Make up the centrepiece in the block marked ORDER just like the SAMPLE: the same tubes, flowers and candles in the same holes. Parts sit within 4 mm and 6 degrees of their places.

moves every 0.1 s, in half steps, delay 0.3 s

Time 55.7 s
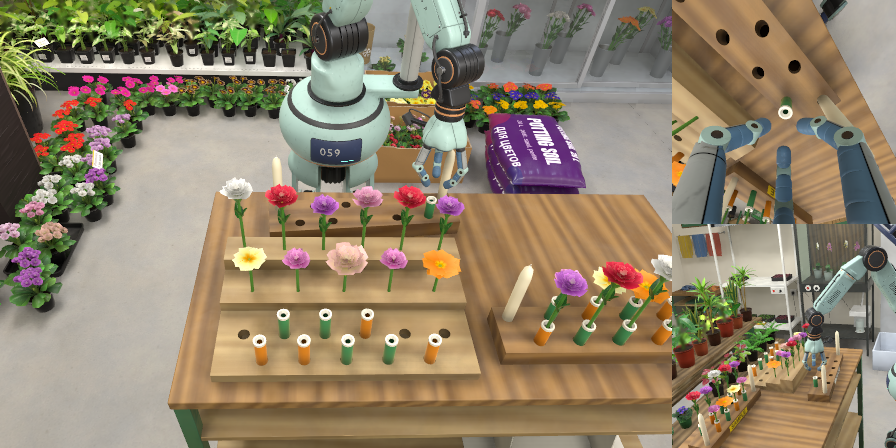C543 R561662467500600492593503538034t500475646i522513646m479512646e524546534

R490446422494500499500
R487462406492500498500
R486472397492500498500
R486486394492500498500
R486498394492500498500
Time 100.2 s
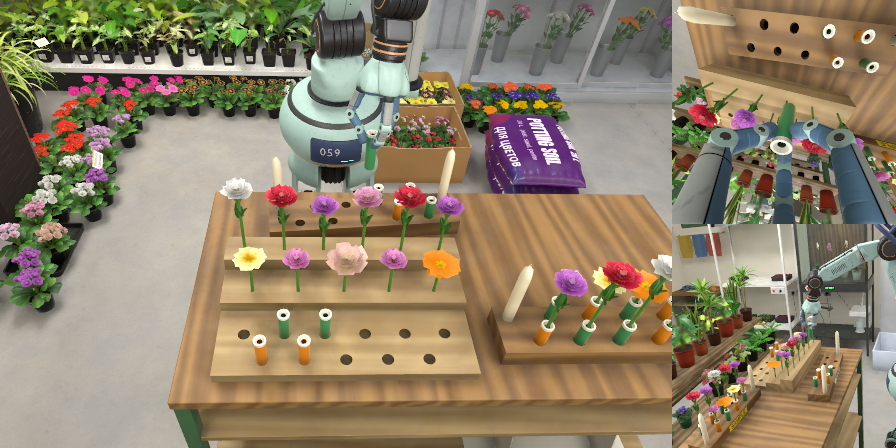C543 R523637454488597478594504467015t500484645i514508645m488507645e512540546

R503598521502514501500
R502590510500510500500
R502576505501506498500
R501554503t500509496i488491493
R500530500
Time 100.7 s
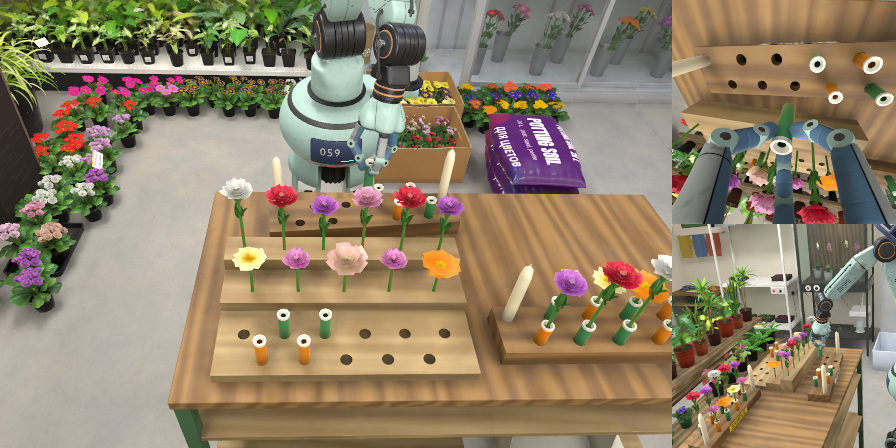C543 R524662463485597480590504456015t500484645i514508645m488507645e515543538

R500516500
R500506500
R500502500
hold
hold
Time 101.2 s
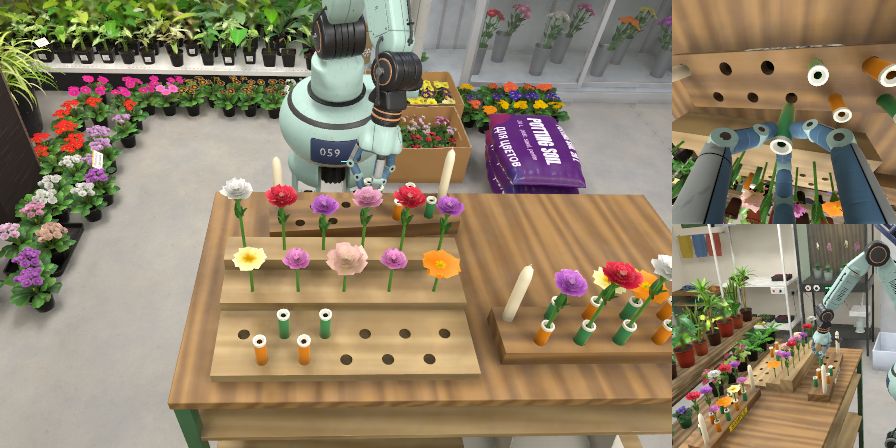C543 R524671463486597481589504455015t500483645i514508645m488507644e516546532

R501512498502500501500
R499526497506500501500
R500526496
R501520498
R500516500i487492492m510493494
R500516500
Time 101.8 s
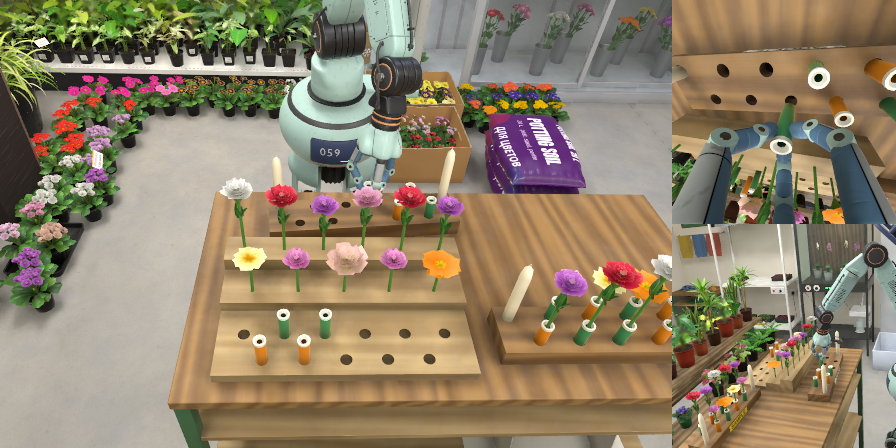C543 R524675463486598484589506455015t500483645i514508645m488507644e517548528

R500514500
R500514500502500501500
R500516500
R500520500
R500522500
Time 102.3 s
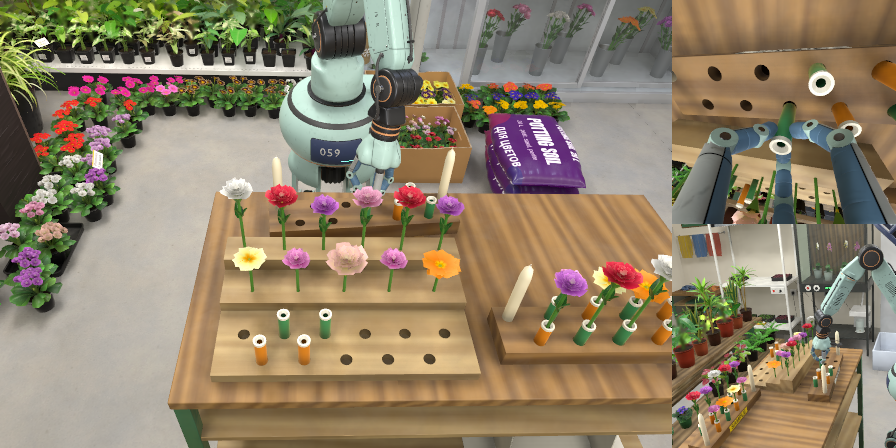C543 R524679463485598484589506455015t500483645i513508645m487507645e518550525

R500522500
R500518500
R500512500
R500506500i488491493
R500504500
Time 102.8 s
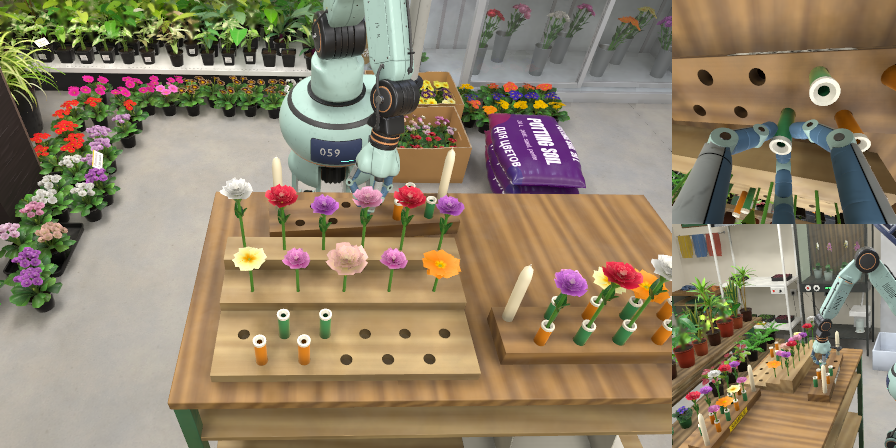C543 R524685463485598484589506455015t500483645i513508645m487507645e519552521

hold
hold
hold
Rt500505498i494495497m506497498
Rt500501500i499500500m501500500
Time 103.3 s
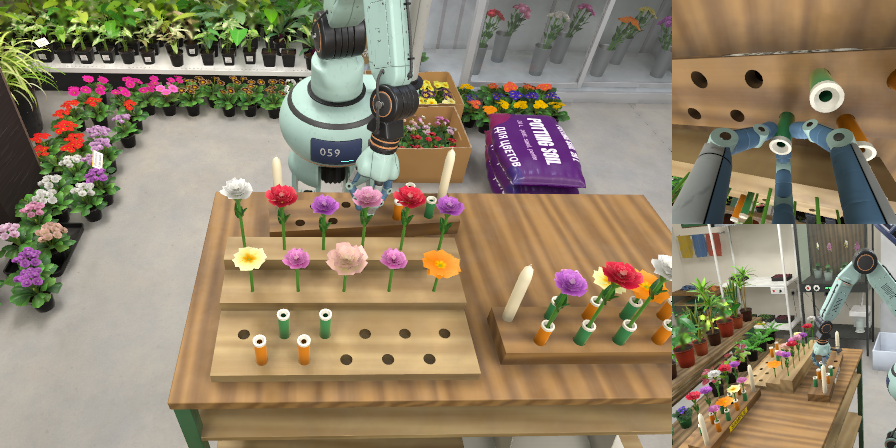C543 R524686463485598484589506455016t500483646i514508645m487507645e519553520

Rt500498500i502501500m498501500
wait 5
R500478500t500496500i503502500m497502500
R500452500
R500426500m496502500
R500406500t500498501i503502501m496503501
R498398499500496500500t500498501i503502502m496503502
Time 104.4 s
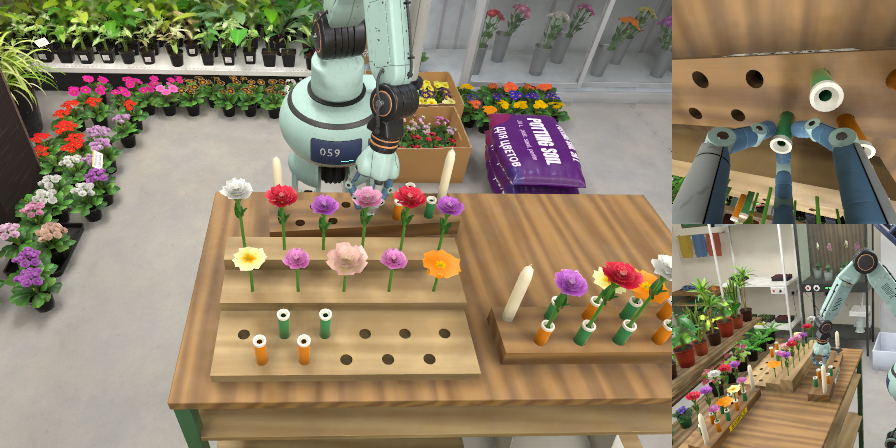C543 R524683463485598484589506455022t500479645i517509645m484508645e518550524

R496398494500490500500t500498501
R490404473500486500500i502501501
R484412455500482500500m499501500
R477426436499480502500t500499500
R470438422499480502500
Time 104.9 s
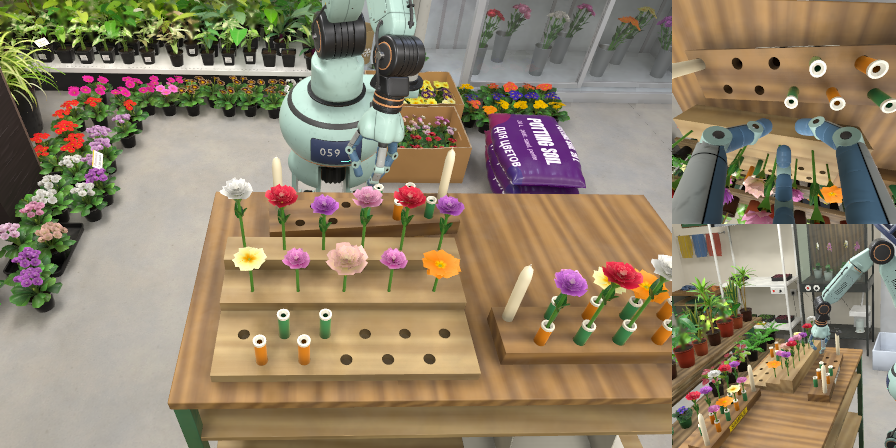C543 R523657461486598483591506460032t500476646i521512647m479512646e513542540

R466458411499480502500
R465474404497480501500
R464488402497480501500
R465500400496480503500
R464514402496480503500
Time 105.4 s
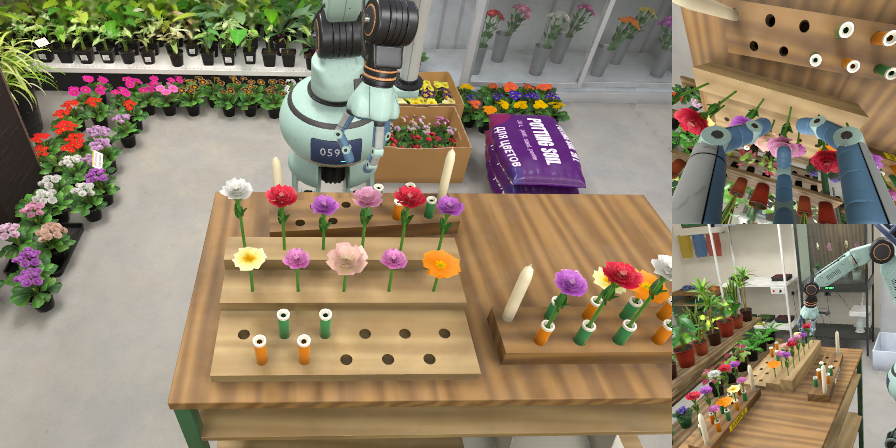C543 R516640441489597480597506477034t500475646i521512647m479513646e512546532

R465524404495480502500
R465532404495480502500
R466538407495480502500
R467544410495480502500
R469550410496480503500
